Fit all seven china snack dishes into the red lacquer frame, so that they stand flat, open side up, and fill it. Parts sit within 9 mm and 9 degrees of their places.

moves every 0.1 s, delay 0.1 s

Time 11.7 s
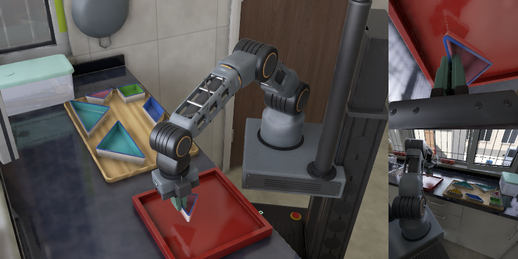C534 R491685440508600504587491549003e538618503

hold
R499499501
hold
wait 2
R502506500499500499500
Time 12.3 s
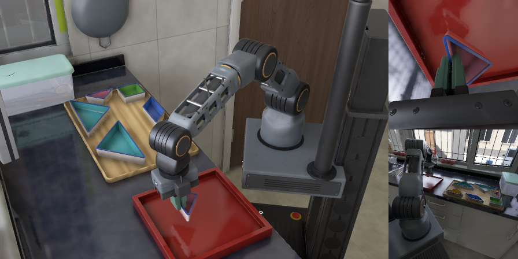C534 R491685440508600504587491549003e538618503

R503512499
R502516499
R501517500
R500516500
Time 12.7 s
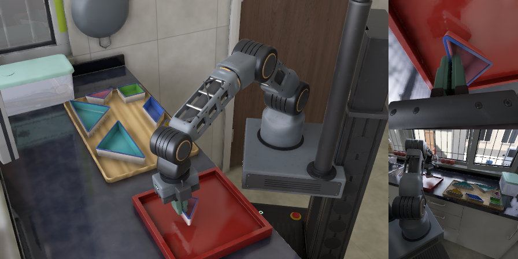C534 R492689440509600504587491549003e538619503

R499514500
R500511500
R500507501500500500518
hold
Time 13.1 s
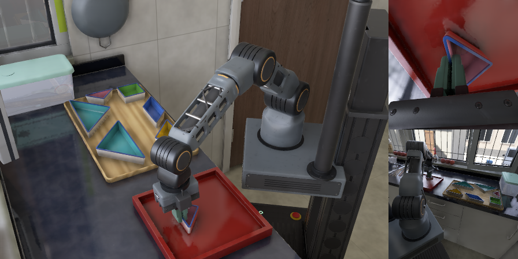C534 R492695440509600504587491549003e537620502

R500501500
hold
hold
hold
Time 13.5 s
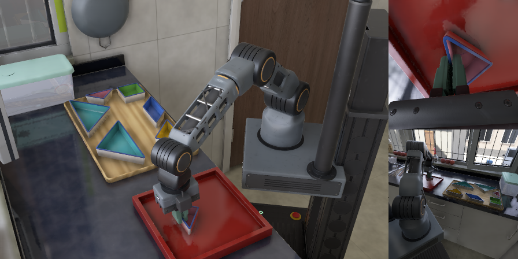C534 R492696440508600504587491549009e537621502

hold
hold
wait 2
R500489500
R499478502
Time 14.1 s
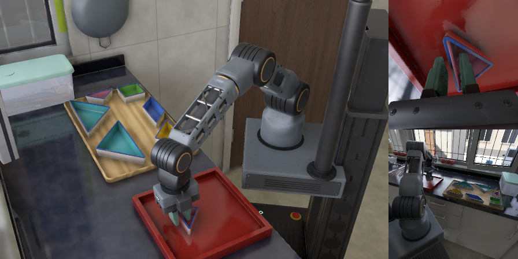C534 R492696440509600504587491549021e537621502

R497475510
R493480519
R488485530
R485487540
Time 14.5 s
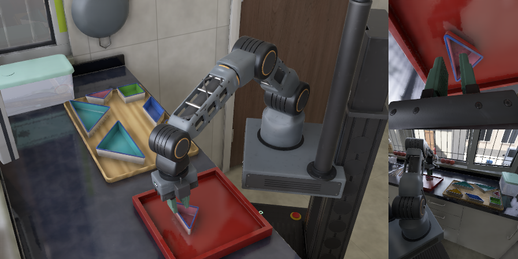C534 R491688444508600504587491549021e538616505

R482491548
R481495552501500500500
R479498554
R479499555
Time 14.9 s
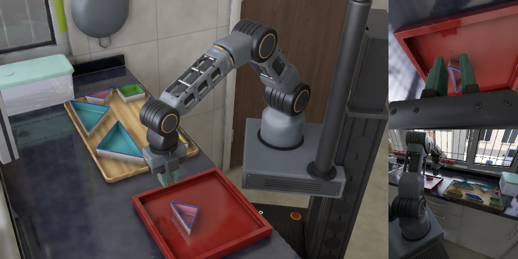C534 R483684463508600504587491549021e538609516

R479500555
R479500555
R479500555
R479500555
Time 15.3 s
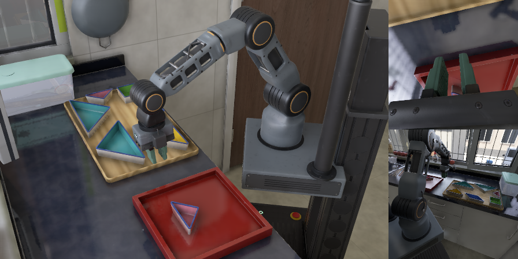C534 R474683486509600504587491549021e537605527

R479500554
R480500554
R480499554
R479499555501500501500
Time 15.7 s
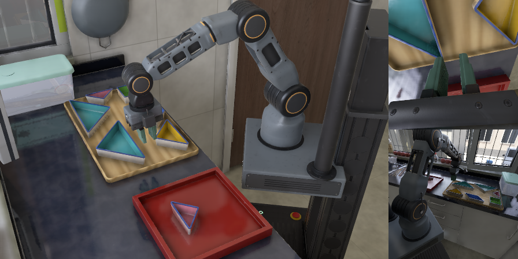C534 R466684509509600504587491549021e535604535

R479500554
R479500554
R479500555
R479500555
